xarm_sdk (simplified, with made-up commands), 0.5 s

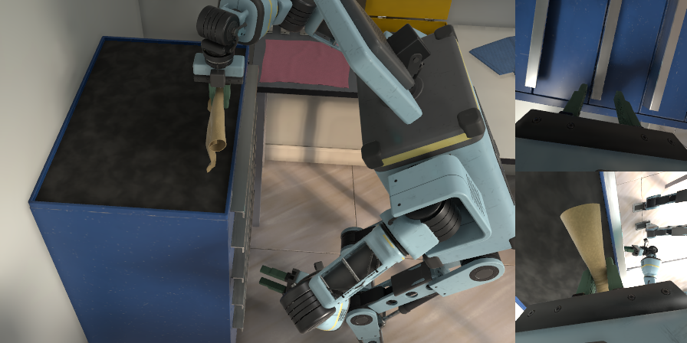R 540 -29 1101, 0 0 -100, -100 -1 0, 19. L 407 141 618, 94 -33 1, 1 1 -100, 50. Base. Camera 406 990 1961, 3 -68 -73, -100 -6 3
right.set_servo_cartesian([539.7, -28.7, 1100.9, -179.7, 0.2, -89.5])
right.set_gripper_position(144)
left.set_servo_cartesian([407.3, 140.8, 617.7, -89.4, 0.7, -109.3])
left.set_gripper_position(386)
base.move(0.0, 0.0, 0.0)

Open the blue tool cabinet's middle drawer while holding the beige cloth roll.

right.set_servo_cartesian([539.9, -28.6, 1101.0, -179.7, 0.2, -89.5])
right.set_gripper_position(77)
left.set_servo_cartesian([429.9, 132.5, 621.8, -89.4, 0.7, -109.3])
base.move(-0.1, 0.0, 0.0)
